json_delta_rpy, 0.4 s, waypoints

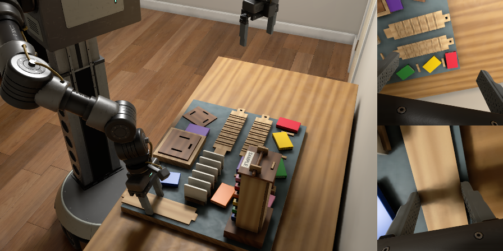R 642 -168 857, 23 11 -97, 46 -89 1, 58. L 550 313 1177, 0 0 -100, 0 100 0, 110. Base. Camera 1267 -574 1756, -58 50 -64, 65 76 0

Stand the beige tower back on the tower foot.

{"right": {"position": {"x": -1.2, "y": 3.9, "z": 26.4}, "rotation": {"roll": 3.6, "pitch": -1.6, "yaw": -4.9}, "grip": 0.44}, "left": {"position": {"x": 0.0, "y": 0.1, "z": 0.0}}}
